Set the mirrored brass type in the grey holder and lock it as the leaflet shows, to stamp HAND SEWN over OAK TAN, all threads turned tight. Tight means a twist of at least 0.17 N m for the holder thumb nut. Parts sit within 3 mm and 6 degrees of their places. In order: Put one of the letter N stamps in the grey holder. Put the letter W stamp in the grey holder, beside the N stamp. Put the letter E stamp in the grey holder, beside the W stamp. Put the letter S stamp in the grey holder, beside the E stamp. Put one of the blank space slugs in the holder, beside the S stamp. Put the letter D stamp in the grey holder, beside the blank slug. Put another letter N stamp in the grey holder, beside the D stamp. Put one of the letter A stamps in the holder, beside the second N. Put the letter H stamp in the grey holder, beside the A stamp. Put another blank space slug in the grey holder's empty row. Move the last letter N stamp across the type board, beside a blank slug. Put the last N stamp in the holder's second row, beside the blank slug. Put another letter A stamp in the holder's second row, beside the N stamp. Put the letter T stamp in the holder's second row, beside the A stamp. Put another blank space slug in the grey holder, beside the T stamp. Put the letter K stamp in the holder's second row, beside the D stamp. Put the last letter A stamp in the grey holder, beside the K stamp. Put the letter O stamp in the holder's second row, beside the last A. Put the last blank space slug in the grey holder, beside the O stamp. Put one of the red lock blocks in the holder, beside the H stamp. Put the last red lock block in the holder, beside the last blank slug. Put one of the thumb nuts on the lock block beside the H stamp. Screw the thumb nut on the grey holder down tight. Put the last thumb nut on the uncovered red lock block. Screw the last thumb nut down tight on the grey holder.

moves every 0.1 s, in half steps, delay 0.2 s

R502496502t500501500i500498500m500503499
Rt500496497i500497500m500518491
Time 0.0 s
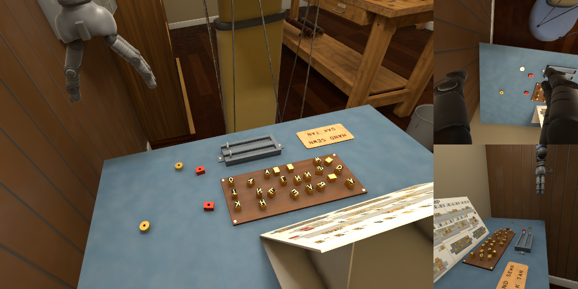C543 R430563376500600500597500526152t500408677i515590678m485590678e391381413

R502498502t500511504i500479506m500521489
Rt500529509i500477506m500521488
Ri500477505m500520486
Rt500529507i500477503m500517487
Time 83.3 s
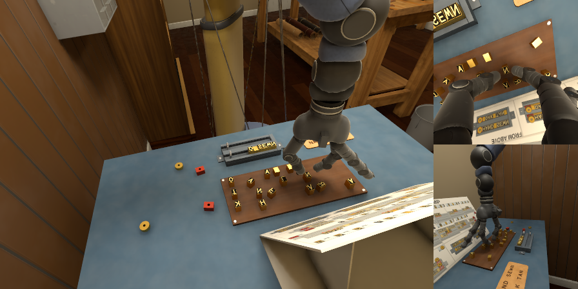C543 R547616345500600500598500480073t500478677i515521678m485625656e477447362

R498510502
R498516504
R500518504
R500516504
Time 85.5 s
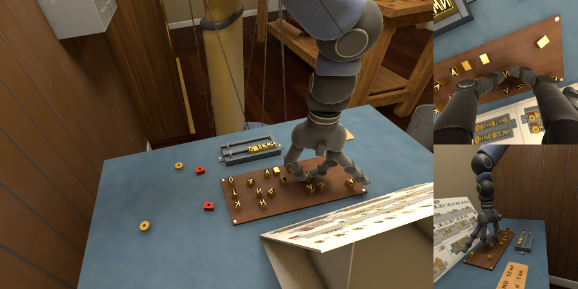C543 R547622345500600500598500480061t500486677i515514679m485625656e477452362

R500494504
R500490504
R500490504
R499492506
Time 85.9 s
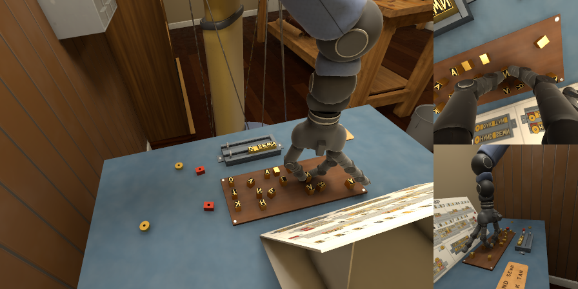C543 R547622345500600500598500480061t500486677i515513679m485625656e477452362

R499494508
R501496510
R501498508
R499500506
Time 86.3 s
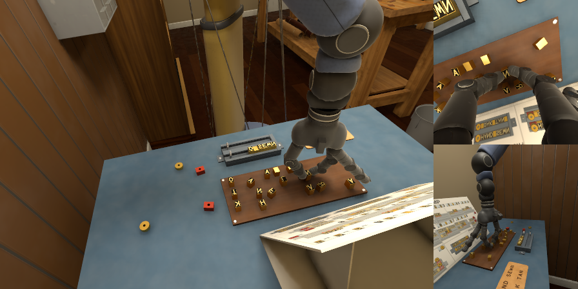C543 R547621346500600500598500480061t500486677i515513679m485625656e477451362

R499502506
R500502504
hold
hold
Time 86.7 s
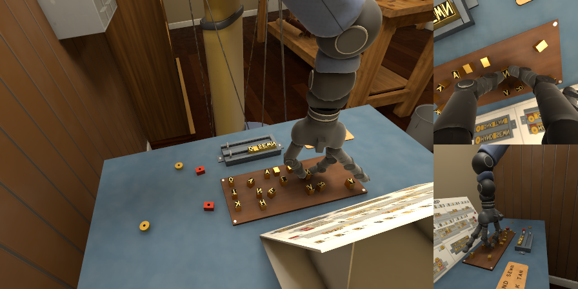C543 R547621347500600500598500480061t500486677i515513679m485625656e477452362

hold
Rt500486500i500510500
Rt500487498i500510499
Rt500489497i500510498
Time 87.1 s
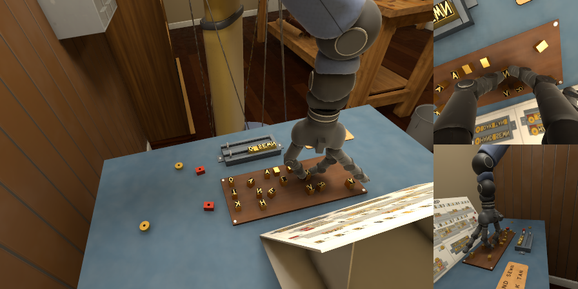C543 R547622347500600500598500480061t500485677i515513679m485625656e477452362

Rt500496499i500506500
Rt500502501i500500501
Rt500504502
hold
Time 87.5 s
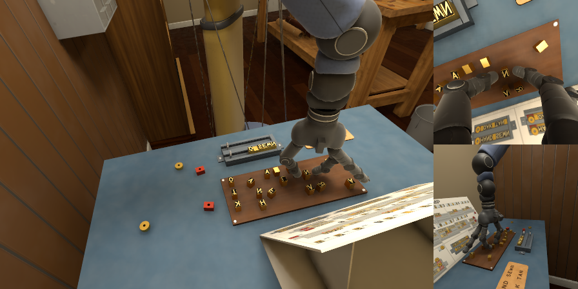C543 R547622347500600500598500480079t500473675i515523677m485625656e477452362

Rt500503501i500498500
hold
hold
hold
R500484504
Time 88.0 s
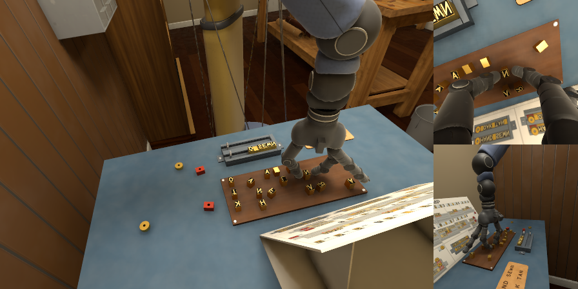C543 R547622347500600500598500480073t500478677i515521678m485625656e477452362

R500470504500498500500
R500462502500484500500
R500462502500468500500
R502474504500448500500
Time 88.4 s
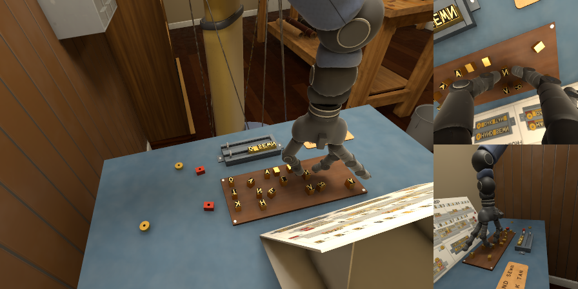C543 R547618347500600500598500482073t500478677i515521678m485625656e477450362

R503486504500428500500
R503494504500416500500
R503496504500412500500
R503496504500408500500e508502497
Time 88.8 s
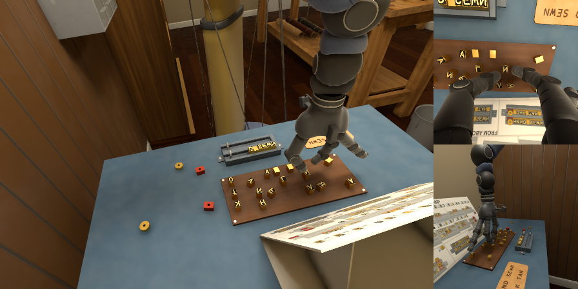C543 R548614348500600500596500526073t500478677i515521678m485625656e477445362

R503498506500408500500
R503498506498418500500
R503498504498424498500
R502500504500438500500
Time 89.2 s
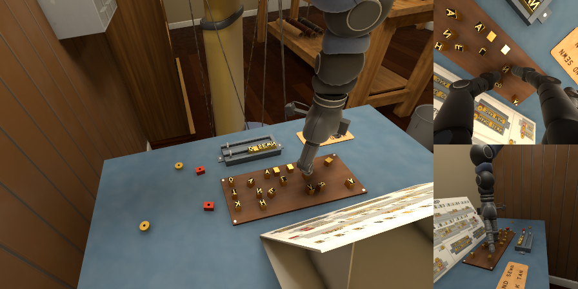C543 R549614348500600500558500581073t500478677i515521678m485625656e479444362

R502502504500452500500
R502506504500472500500
R500506502500488500500
R500504502
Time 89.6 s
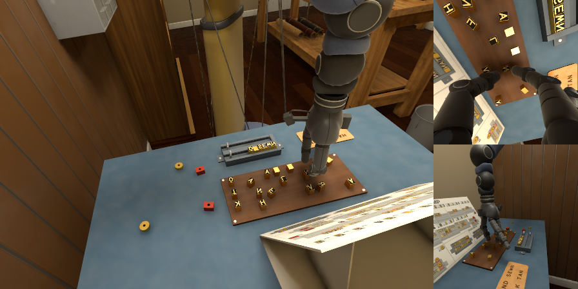C543 R549615349500600500519500598073t500478677i515521678m485625656e479445361

hold
hold
hold
hold
R498504502500502500500
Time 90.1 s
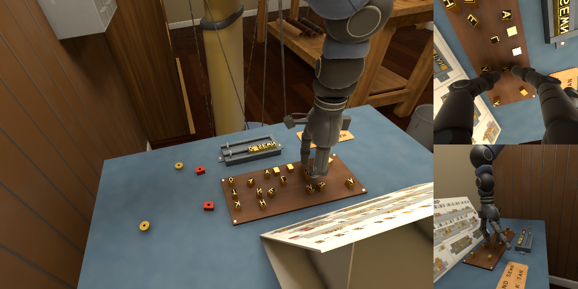C543 R549616349500600500516500599073t500478677i515521678m485625656e479447361

R496512503500504500500
R496516503
R498516502
R500514502
R500508502498502500500
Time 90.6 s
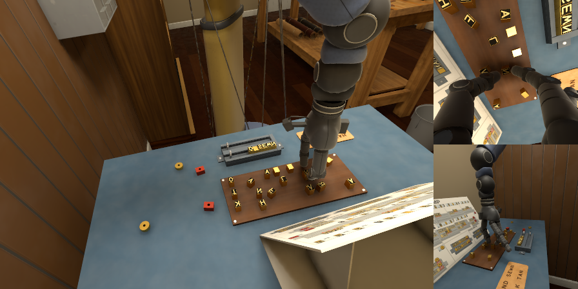C543 R549619349500600500518500598073t500478677i515521678m485625656e479449361

R500502502
R498500504
hold
hold
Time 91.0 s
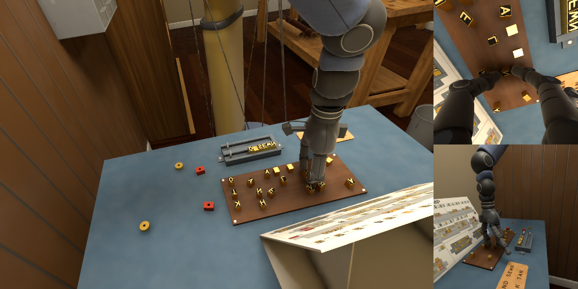C543 R549621348500600500518500598073t500478677i515521678m485625656e479452361

R500498502
hold
Rt500506500i500494500
Rt500511500
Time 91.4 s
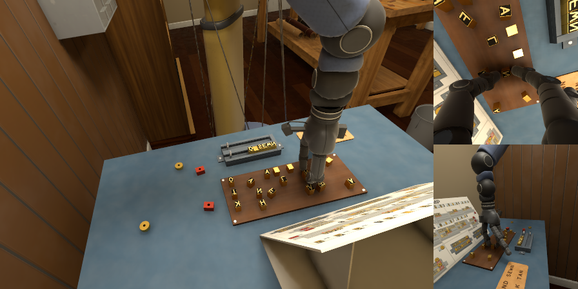C543 R549622348500600500518500598072t500478677i515521678m485625656e479452361

Rt500508500
Rt500504499i500496499
Ri500493498
Rt500502497i500489497
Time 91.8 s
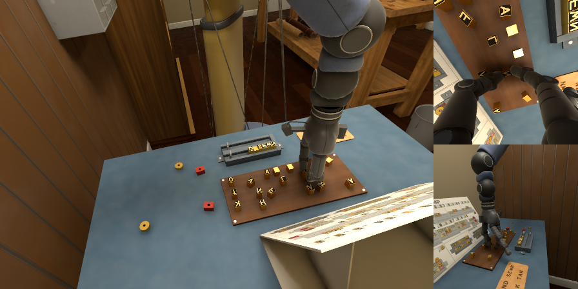C543 R549622348500600500518500598065t500484678i515518679m485625656e479452361

Rt500502497i500487496
Rt500503496i500486495
Rt500505497i500486495
hold
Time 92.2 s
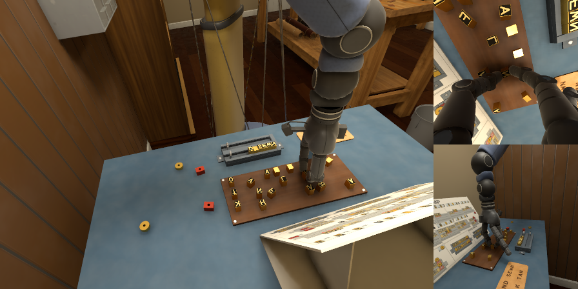C543 R549622348500600500518500598066t500482676i515515678m485625656e479453361

hold
R500482504
R500466504
R498448502
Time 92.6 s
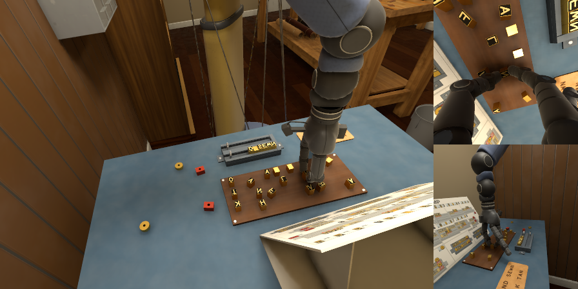C543 R549622349500600500518500598066t500481676i515513678m485625656e479453361

R491440507
R467448520
R441462537502502500500
R424478547502504500500
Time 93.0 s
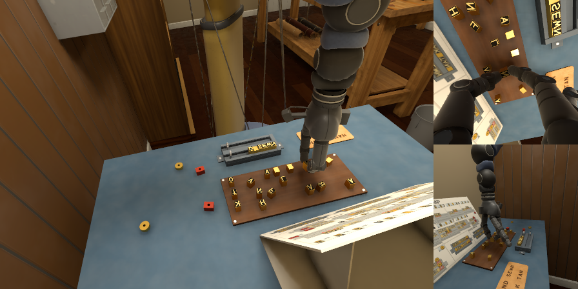C543 R548611349500600499518501598066t500481676i515513678m485625656e480441362

R413490554500506500500
R409496556500506498500
R411496554500504498500
R417498551502504500500
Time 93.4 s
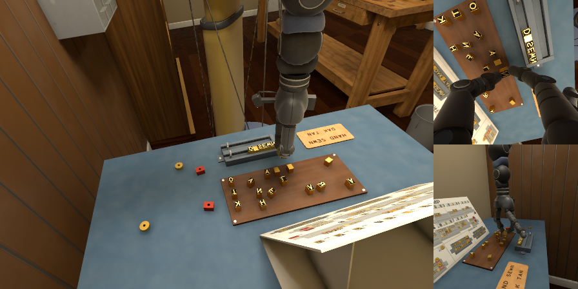C543 R531608360499600499522501598066t500481676i515513678m485625656e482425364

R428504546502504500500
R443514536500504500500
R463522524
R480522514
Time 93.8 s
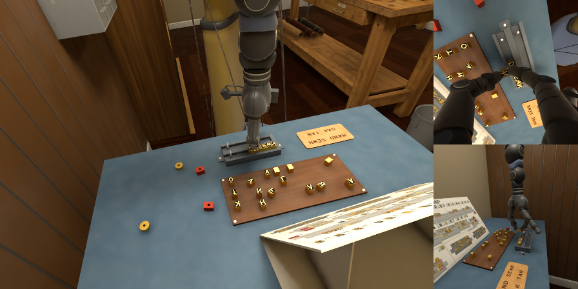C543 R514609370500600500525500597066t500481676i515513678m485625656e482417366

R493516505
hold
R500500502
hold
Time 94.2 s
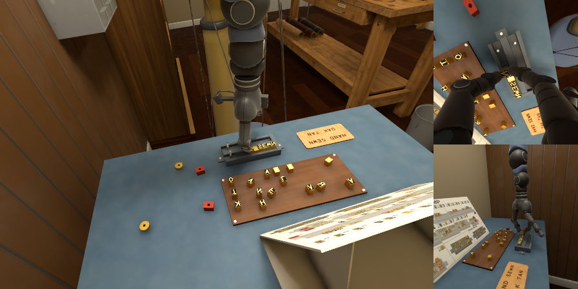C543 R511613372500600500525500597066t500481676i515513678m485625656e481421366

hold
hold
R499508506
R499516510
R499516508
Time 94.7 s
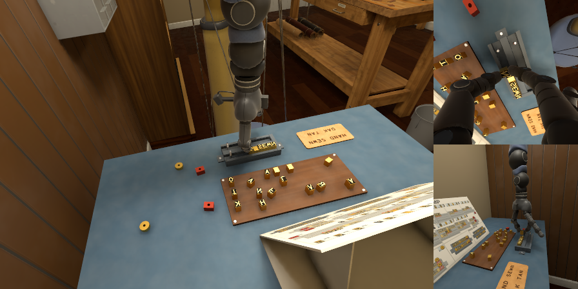C543 R511614372500600500525500597066t500481676i515513678m485625656e481421366

R500512504
R500508504
R500504504
R502502502
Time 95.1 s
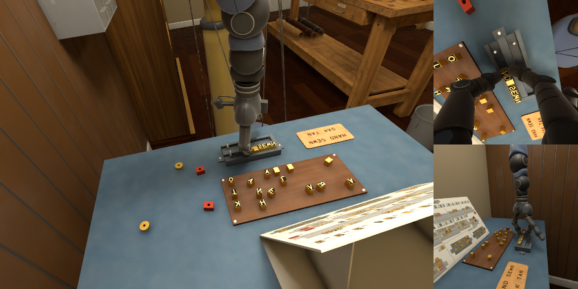C543 R511618373500600500525500597066t500481676i515513678m485625656e480425365

R504502502
R502502502
R502500502
hold
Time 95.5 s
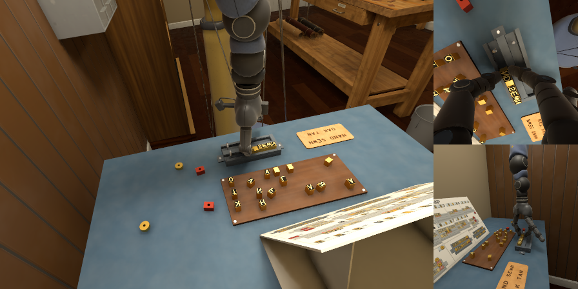C543 R511619373500600500525500597066t500481676i515513678m485625656e480427364

R500498502
R500498502
hold
Rt500496501i500508500
Rt500493502i500511500
Rt500491502i500510498
